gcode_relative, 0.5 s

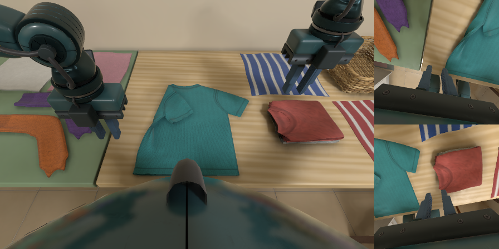R 421 -248 159, -1 0 -100, 0 -100 0, 23. L 329 172 110, -1 2 -100, 1 -100 -2, 23. Base. Head 0 52. Camera 104 0 425, 62 0 -79, 0 -100 0

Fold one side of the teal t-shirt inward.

T2 G91 G1 X-31.5 Y-43.1 Z-54.4 A0.3 B-0.6 C-0.5 S23.1
